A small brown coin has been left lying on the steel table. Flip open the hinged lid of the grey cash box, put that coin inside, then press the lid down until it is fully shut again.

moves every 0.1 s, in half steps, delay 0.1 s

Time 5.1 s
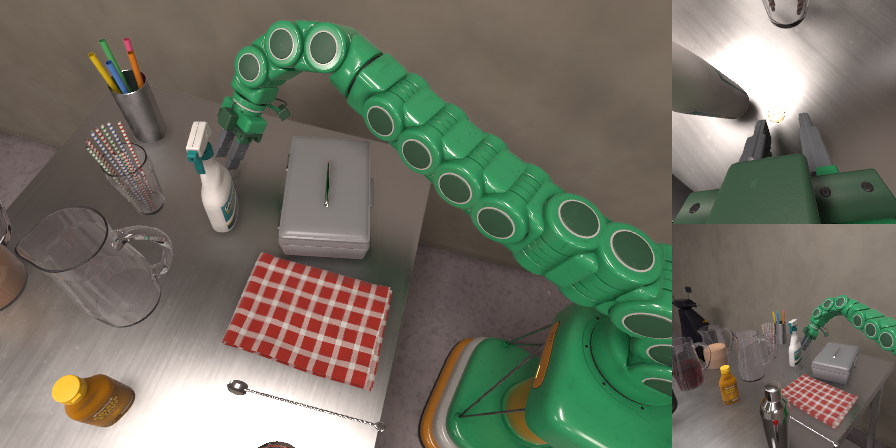C558 R441676397457583464436500577035e526622384

hold
R498500499
R495504493
R491510485
R487516479
R485518477
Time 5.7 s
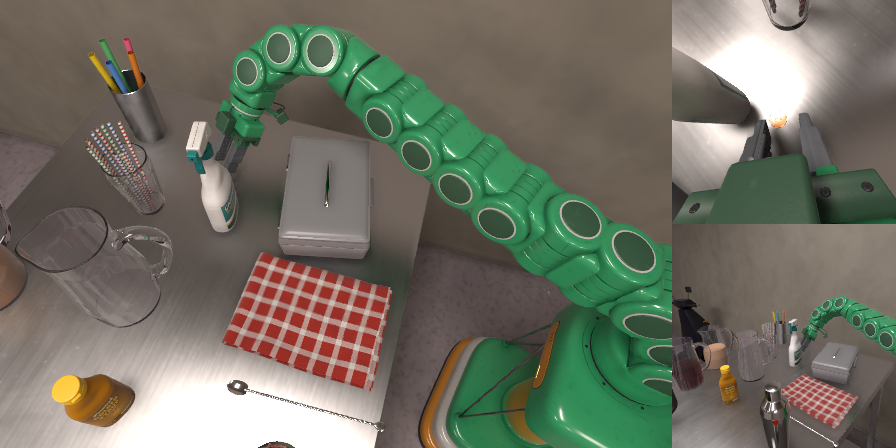C558 R439677395457583464436500577035e526622383

R485518480
R488518483
R492518488
R496518492
R498516496
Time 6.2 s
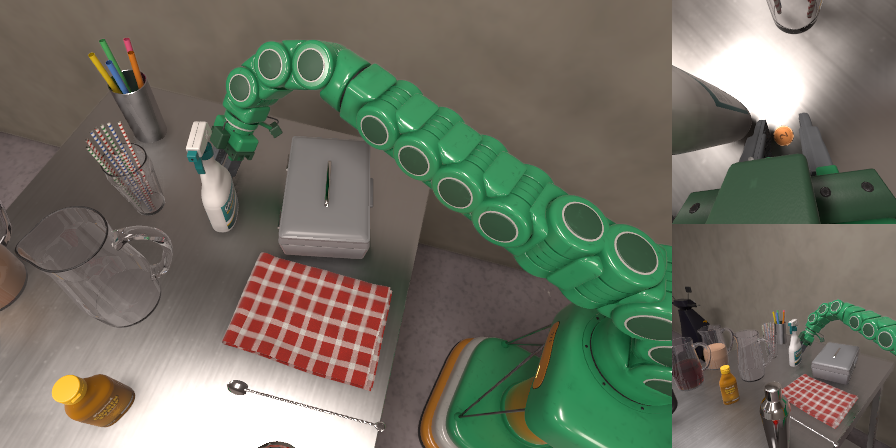C558 R436683391457583464436500577035e523623380

R500508497
hold
R498508499
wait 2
R498508499498500499484
hold
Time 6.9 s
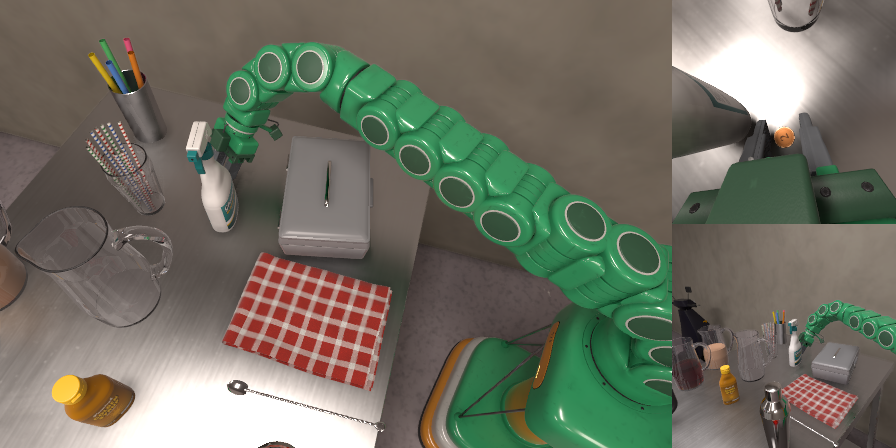C558 R436684390457583465436499577035e523622380

R500506497
hold
hold
hold
R501500498
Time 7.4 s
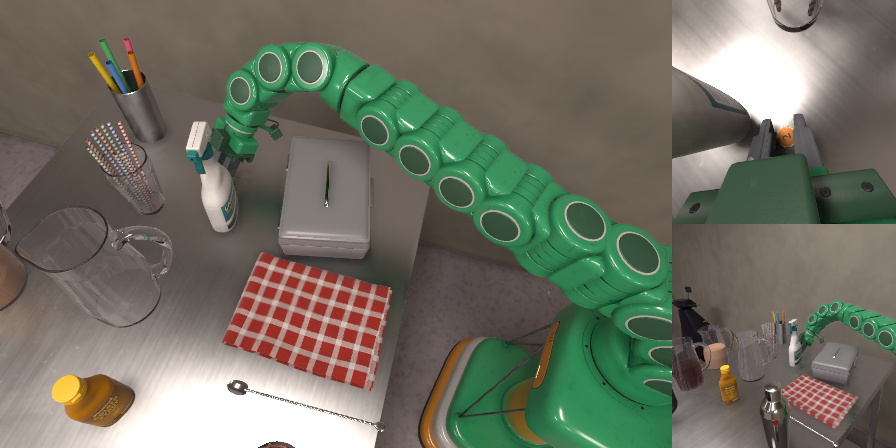C558 R436683390456583465436499577023e523622380

R502490501
R507470511500502500500
R516452518499504502500
R530434527497506503500
R537426533496510505500
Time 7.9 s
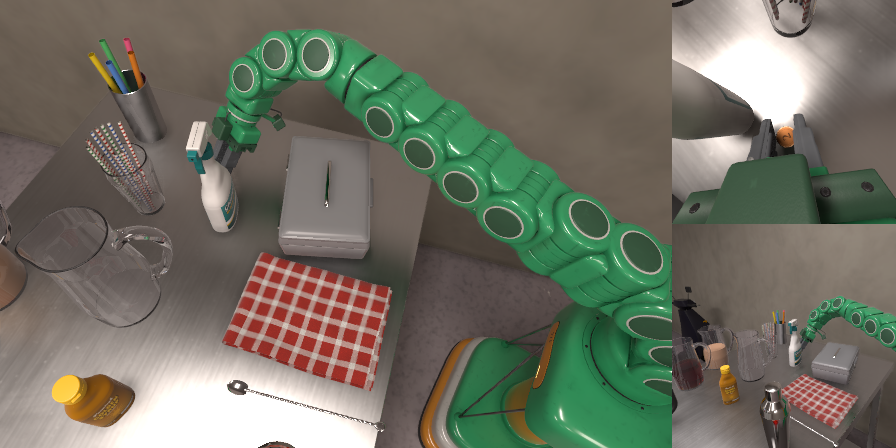C558 R439676393455582465438500578023e525619381

R546426533495512506500
R550430528495512506500
R552436522495510506500
R558444514496510505500
R565448509496512505500
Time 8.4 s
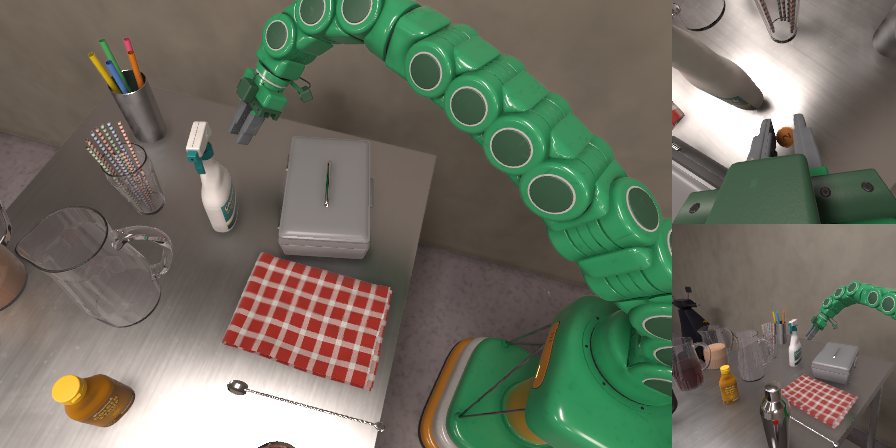C558 R452658400447578466447500584023e540598384

R567454503496510505500
R569458498496510505500
R573468493496510505500
R578472487495510506500
R579476482495510506500
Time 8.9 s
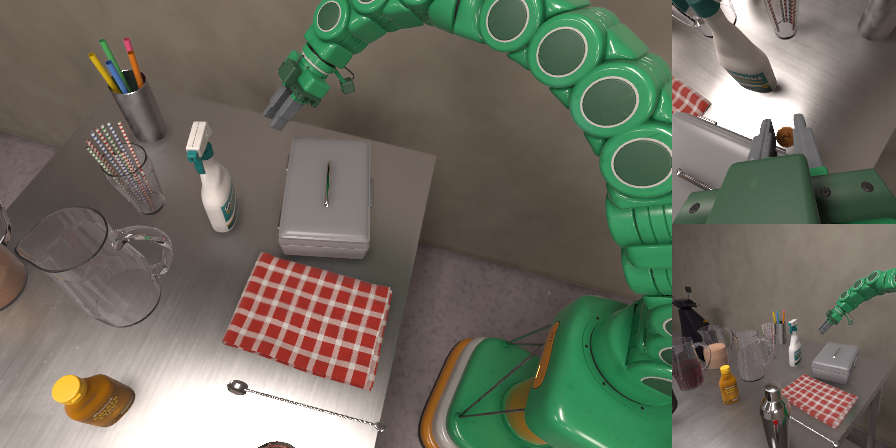C558 R471647400439573470456500590023e562579383

R579484480495510503500
R580490475495510503500
R578494474496512505500
R575502471495510503500
R574504470495510503500
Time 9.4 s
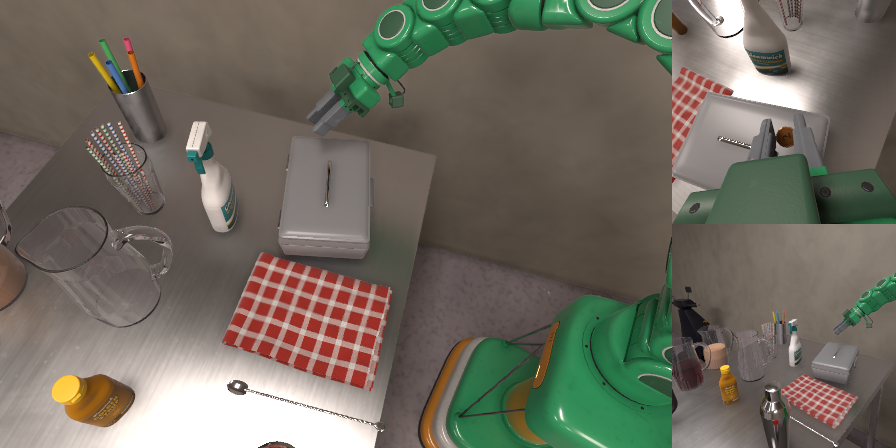C558 R492644394431568474466502594023e588569381

R569512469495510506500
R568514468495510506500
R565520468495510503500
R564522470497510503500
R558528470497508503500
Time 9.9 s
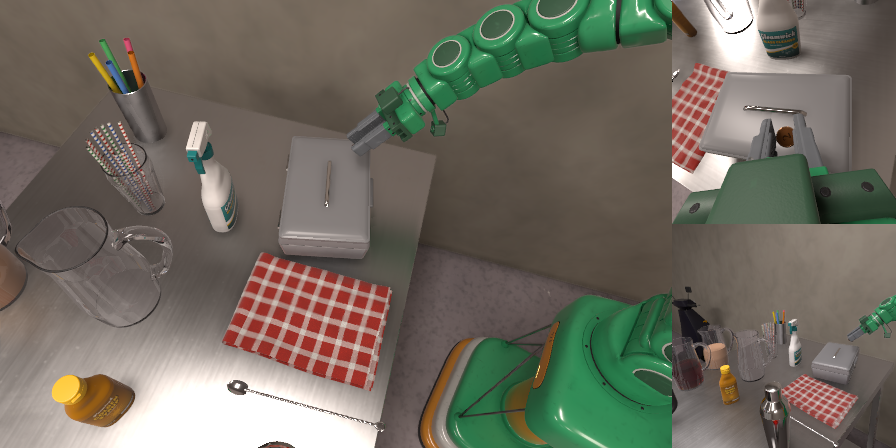C558 R511648385425563478476505597023e612569380

R554532469495508503500
R548534470495508503500
R544540472496508505500
R536546475496508505500
R528550479496508502500
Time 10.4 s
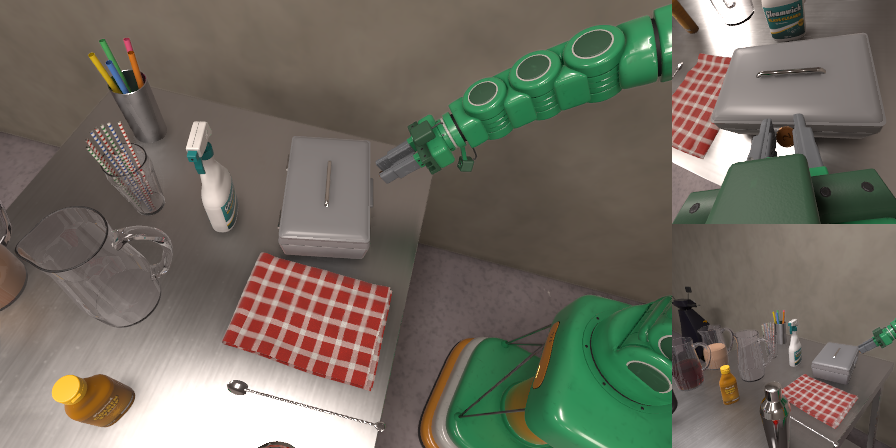C558 R524658377420558483484507598023e630579380

R518550481496508502500
R509546489497508503500
R502536494499506502500
R501524496
R500512500
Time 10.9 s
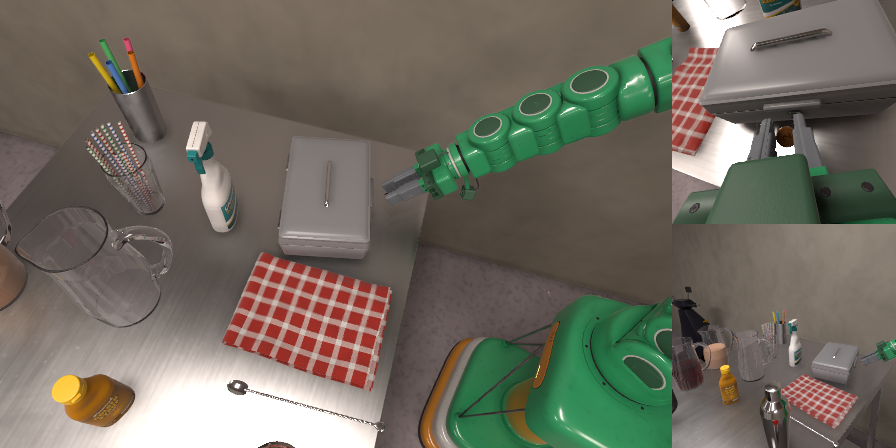C558 R527670373418555486490510599023e638594384

hold
hold
hold
R499508502
R496518502
R490526502
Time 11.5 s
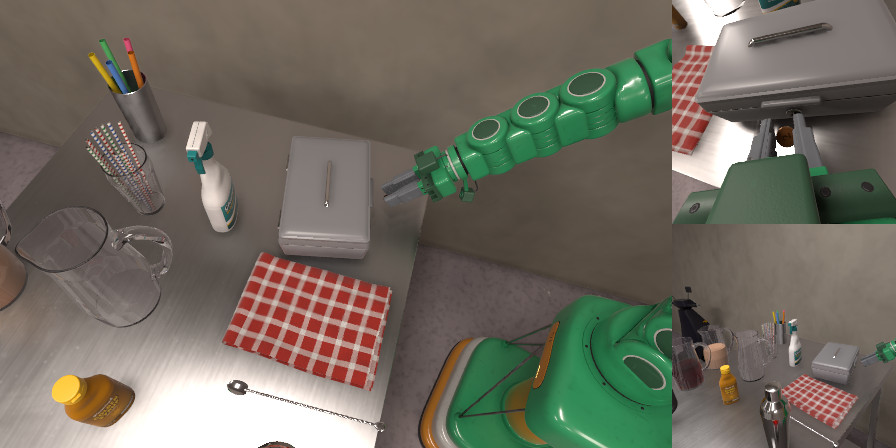C558 R527672373418556486490509599023e638596385

R485530503
R482528503
R482522500
R484514500
R488508498
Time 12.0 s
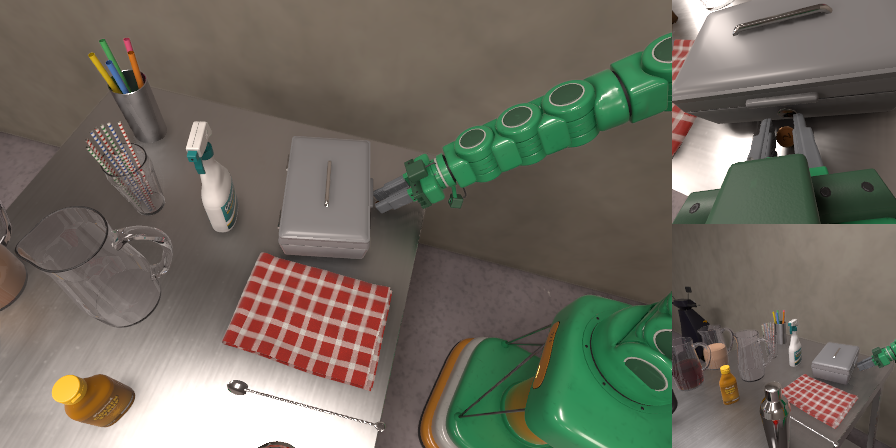C558 R523679374418555486490509599023e634603388

hold
R498500499
hold
hold
R497446500
R494396501
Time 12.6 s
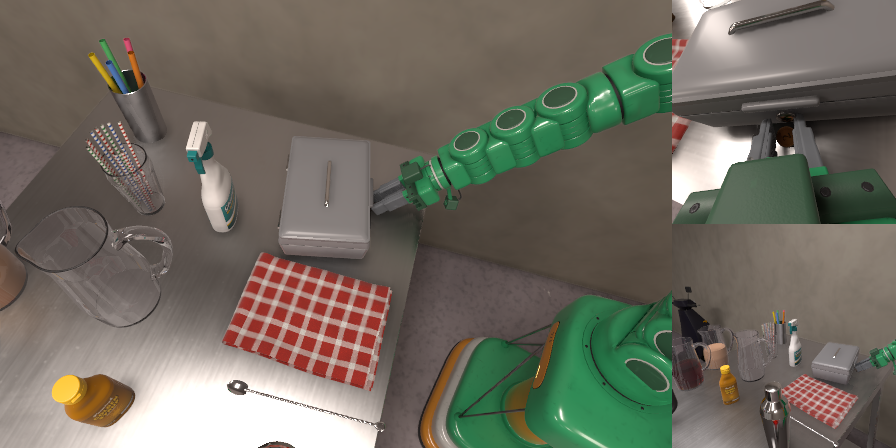C558 R522680374418556486490509599023e632605389

R484390500500502490500
R476406504501504480500e432352428
R465414505503506474500e412360418
R453418503504506470500e404380416
R444422505504506470500e396402419
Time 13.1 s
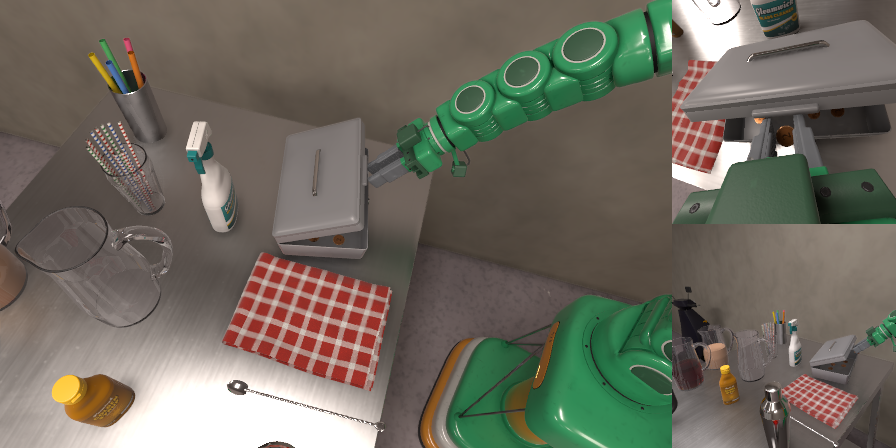C558 R517654374427567488493510599023e618568372

R435426506504506470500e387422423
R428436506505506468500e380442429
R425448506504504470500e376464439
R425458506504502473500e380484453
R428470503503502474500
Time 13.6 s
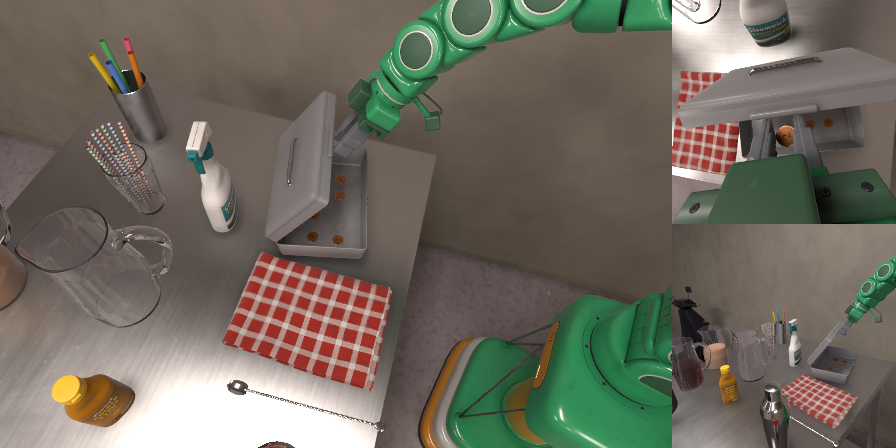C558 R500635375450586494501507600023e588548351

R432482504505502475500
R437488505503502477500
R444496505503502477500
R448502504502502476500
R454500506501502480500
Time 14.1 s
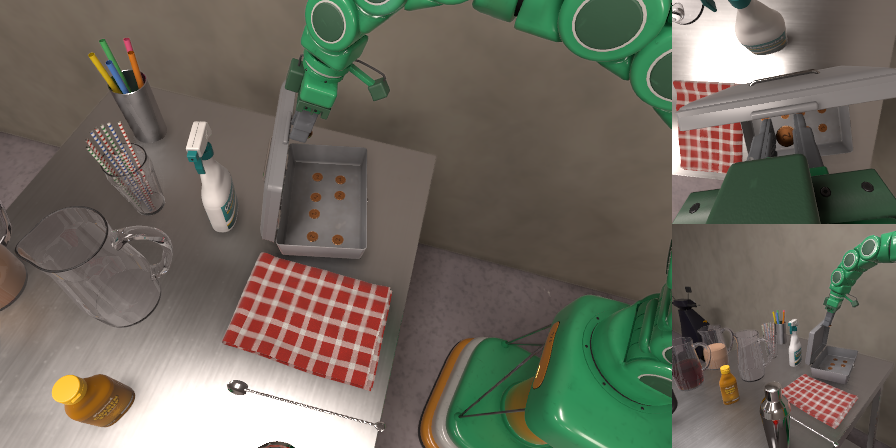C558 R482628376471596499503502600023e560551345

R461494507501500486500
R472490506502500491500
hold
hold
hold
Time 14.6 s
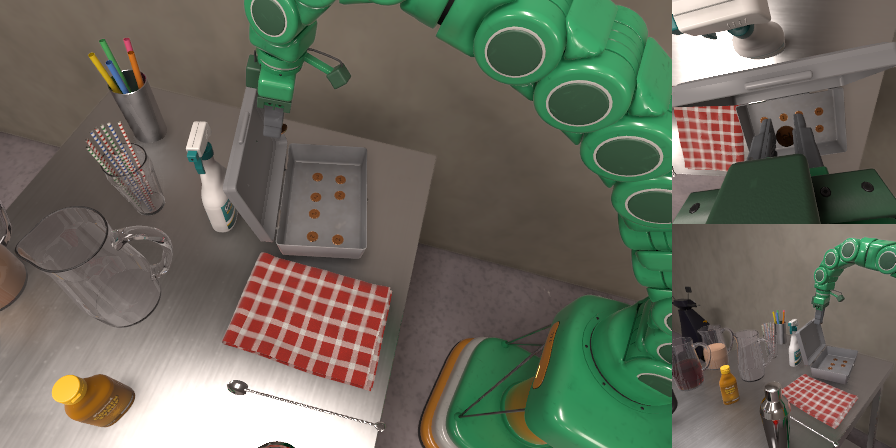C558 R473627376483599501504500600023e546559347

hold
hold
R507504501499496502500
R514514499499490504500
R524528496498482509500
R534546494495476512500
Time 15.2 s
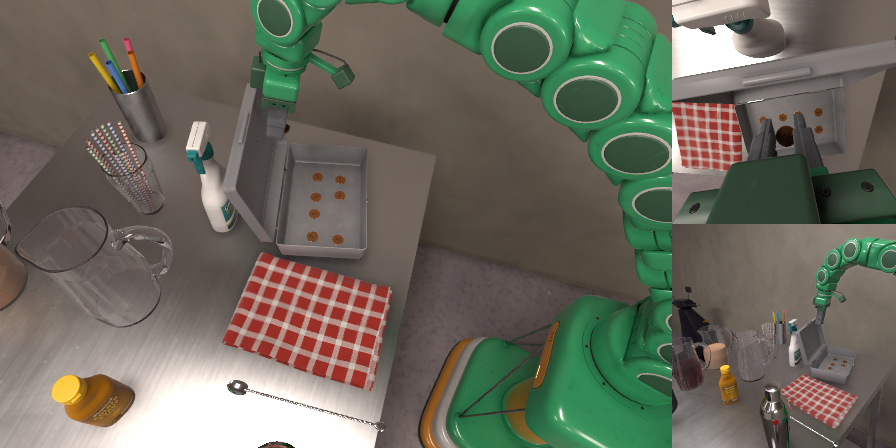C558 R475628376481598500501500600023e548558348

R534554497494472513500
R532558495496470515500
R531562494496470515500
R532566493494470513500
R528564494494470513500
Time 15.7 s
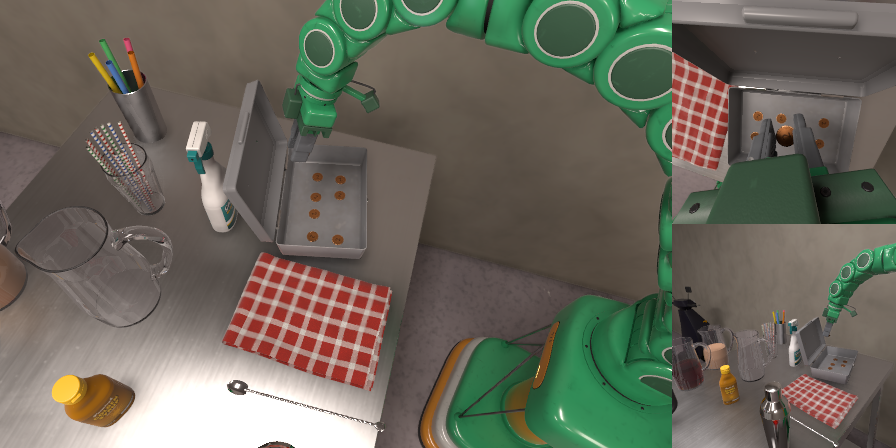C558 R483644375470595489475503597023e560558352

R525562495494468516500
R525564492494470516500
R524562493496470515500
R519558495497472513500
R517552496495476512500
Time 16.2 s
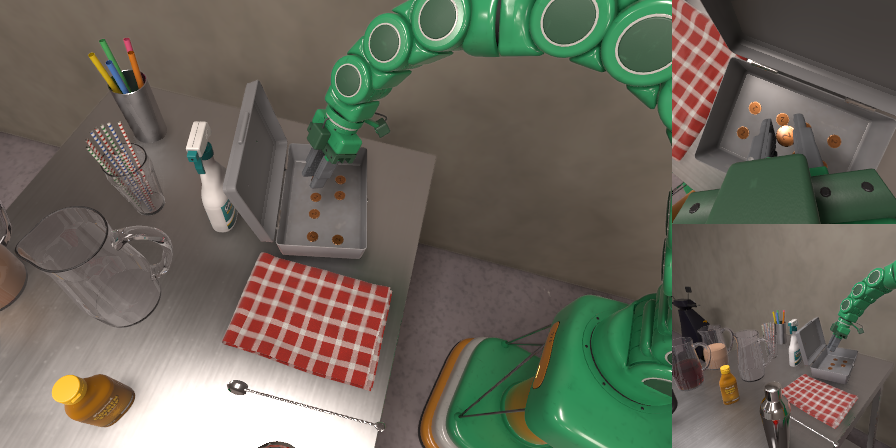C558 R490661373462589475448502585023e568567366

R510538498496484507500
R504524498499490504500
R502512501500494503500
hold
hold
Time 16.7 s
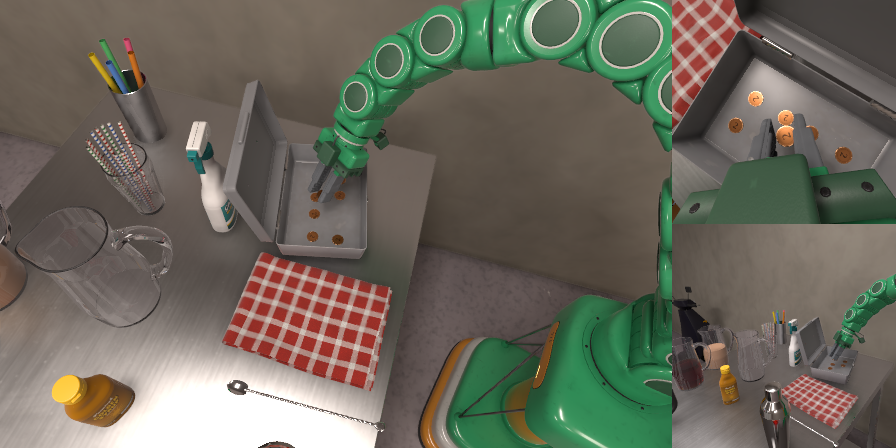C558 R493671373460586467436500577023e570575373

R500498500
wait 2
R504508498
R505516497
R509524495
R512532495
